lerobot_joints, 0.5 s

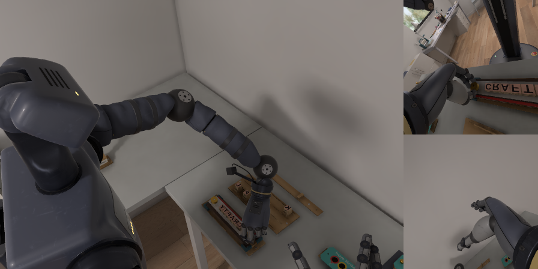R joints -22 35 38 142 -100 32 -117, 418 -277 1304, 50 87 3, 85 -50 20, 96, tips 15 -12 123, 21 106 124, 4 106 125, -13 107 122, -28 104 102. L joints 73 19 -115 67 -47 61 70, 446 52 865, -4 -4 -100, 73 68 -6, 12, tips 14 -34 123, 24 -64 126, 5 -57 124, -10 -40 60, -21 -39 54. Torso joints 830. Camera 145 -516 1878, 24 70 -67, 90 -42 -12
{"right_j1.pos": -21.9, "right_j2.pos": 34.7, "right_j3.pos": 37.9, "right_j4.pos": 142.2, "right_j5.pos": -99.7, "right_j6.pos": 32.4, "right_j7.pos": -117.3, "right_grip.pos": 100, "right_thumb_x.pos": 14.9, "right_thumb_y.pos": -12.0, "right_thumb_z.pos": 123.1, "right_index_x.pos": 21.1, "right_index_y.pos": 105.6, "right_index_z.pos": 124.2, "right_middle_x.pos": 3.9, "right_middle_y.pos": 106.3, "right_middle_z.pos": 125.3, "right_ring_x.pos": -12.5, "right_ring_y.pos": 106.7, "right_ring_z.pos": 121.6, "right_little_x.pos": -28.1, "right_little_y.pos": 104.4, "right_little_z.pos": 102.2, "left_j1.pos": 73.1, "left_j2.pos": 18.6, "left_j3.pos": -115.4, "left_j4.pos": 67.1, "left_j5.pos": -46.9, "left_j6.pos": 60.8, "left_j7.pos": 70.3, "left_grip.pos": 12, "left_thumb_x.pos": 14.3, "left_thumb_y.pos": -34.0, "left_thumb_z.pos": 123.0, "left_index_x.pos": 24.1, "left_index_y.pos": -64.4, "left_index_z.pos": 125.7, "left_middle_x.pos": 5.4, "left_middle_y.pos": -56.9, "left_middle_z.pos": 123.7, "left_ring_x.pos": -9.6, "left_ring_y.pos": -39.6, "left_ring_z.pos": 59.7, "left_little_x.pos": -21.1, "left_little_y.pos": -39.3, "left_little_z.pos": 54.1, "t1.pos": 830.2}

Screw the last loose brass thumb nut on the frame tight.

{"right_j1.pos": -21.8, "right_j2.pos": 34.6, "right_j3.pos": 37.8, "right_j4.pos": 142.6, "right_j5.pos": -100.4, "right_j6.pos": 32.5, "right_j7.pos": -116.7, "right_grip.pos": 100, "right_thumb_x.pos": 14.9, "right_thumb_y.pos": -12.0, "right_thumb_z.pos": 123.1, "right_index_x.pos": 21.1, "right_index_y.pos": 105.6, "right_index_z.pos": 124.3, "right_middle_x.pos": 3.9, "right_middle_y.pos": 106.3, "right_middle_z.pos": 125.3, "right_ring_x.pos": -12.6, "right_ring_y.pos": 106.7, "right_ring_z.pos": 121.6, "right_little_x.pos": -28.2, "right_little_y.pos": 104.3, "right_little_z.pos": 102.2, "left_j1.pos": 72.9, "left_j2.pos": 8.1, "left_j3.pos": -117.1, "left_j4.pos": 55.6, "left_j5.pos": -52.3, "left_j6.pos": 79.9, "left_j7.pos": 48.9, "left_grip.pos": 0, "left_thumb_x.pos": 18.0, "left_thumb_y.pos": -58.6, "left_thumb_z.pos": 112.2, "left_index_x.pos": 21.1, "left_index_y.pos": -44.9, "left_index_z.pos": 117.9, "left_middle_x.pos": 5.3, "left_middle_y.pos": -50.5, "left_middle_z.pos": 120.9, "left_ring_x.pos": -9.6, "left_ring_y.pos": -40.6, "left_ring_z.pos": 56.9, "left_little_x.pos": -21.1, "left_little_y.pos": -40.4, "left_little_z.pos": 51.4, "t1.pos": 830.2}
